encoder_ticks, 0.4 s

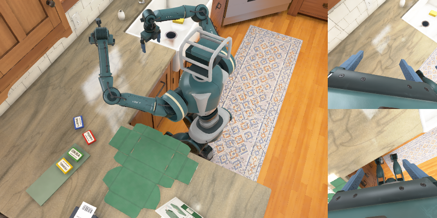R joints 133 9 -101 75 -48 98 -115, 417 5 266, 0 0 -100, 0 -100 0, 110. L joints 117 43 -68 76 92 -98 -6, 546 251 370, 56 -23 -80, -62 -75 -21, 103. Torso joints 346. Base. Camera -489 775 1402, 39 -37 -84, -71 -70 -2
3563,2147,897,2903,1502,3161,740,110,3380,2541,1279,2914,3092,933,1974,103,346,0,0,2048

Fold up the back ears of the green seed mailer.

3563,2147,897,2903,1503,3160,740,110,3380,2542,1279,2914,3092,933,1975,103,346,-8,-18,2133
